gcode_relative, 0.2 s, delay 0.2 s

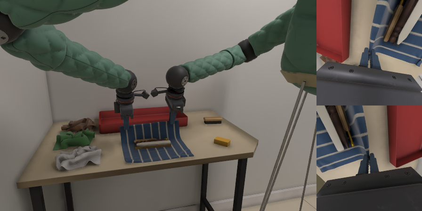R 603 61 86, 27 -14 -95, 85 -43 30, 6. L 698 236 78, 27 -14 -95, -85 43 -30, 7. Base. Camera -55 697 417, 73 -62 -28, -65 -76 0

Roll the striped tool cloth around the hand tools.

T1 G91 G1 X-15.1 Y8.2 Z-0.8 A-2.1 B-3.9 C0.1 S6.5
T2 G91 G1 X-13.2 Y7.2 Z-0.3 A-2.2 B-3.8 C0.1 S7.1
